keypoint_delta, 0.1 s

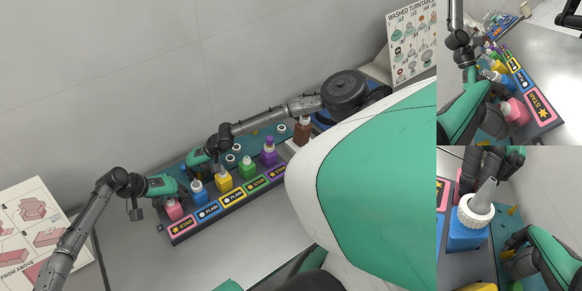R -136 747 527, 0 100 0, -99 0 13, 11, tips 16 34 123, 24 60 125, 6 59 125, -10 40 63, -21 39 56. L -204 691 387, 0 100 -1, -86 0 -50, 44, tips 15 -15 125, 24 -75 126, 6 -74 126, -10 -43 56, -22 -42 51. Base. Camera 776, -7 74 66, 100 10 0

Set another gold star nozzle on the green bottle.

R510471500489501502512501499t501513496i498491497m500492497r500500498l500500498 L500488499497501498505501503t500501500i500498500m500500500r500500500l500500500
